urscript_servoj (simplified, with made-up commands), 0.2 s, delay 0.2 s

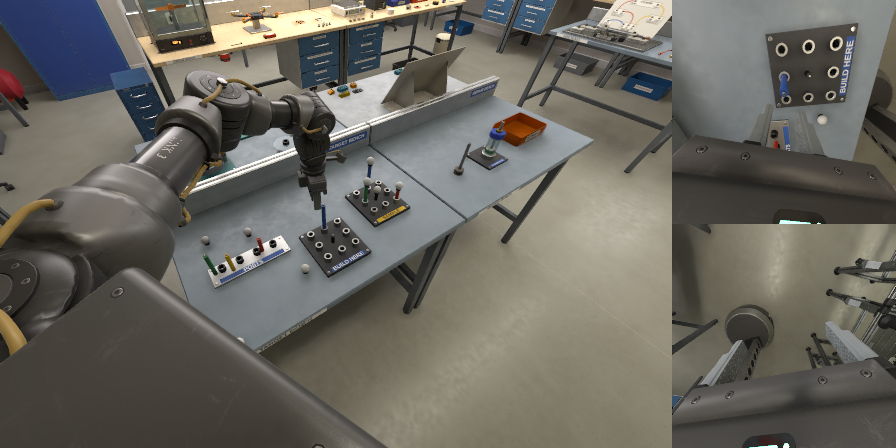R joints -25 120 15 119 -65 18 133, 391 -499 373, 0 0 -100, 0 -100 0, 110. L joints 88 34 -117 57 -65 13 -107, 619 419 171, 0 1 -100, -69 -73 -1, 32. Torso joints 934. Base. Head 32 49. Camera 118 39 778, 56 35 -75, 52 -85 0
right: servoj([-0.4276, 2.1022, 0.2614, 2.0733, -1.1419, 0.3137, 2.3262])
right: rq_move(0)
left: servoj([1.5320, 0.5971, -2.0374, 0.9989, -1.1340, 0.2230, -1.8698])
left: rq_move(182)
set_torso([0.934])
set_base([0.000, 0.000, 0.0000])
set_head([0.5507, 0.8493])

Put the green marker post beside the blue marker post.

right: servoj([-0.4280, 2.1008, 0.2598, 2.0698, -1.1418, 0.3137, 2.3218])
left: servoj([1.5661, 0.9067, -1.9985, 1.4035, -1.1476, 0.0662, -1.7851])
set_base([0.000, 0.000, 0.0001])
set_head([0.5492, 0.8493])
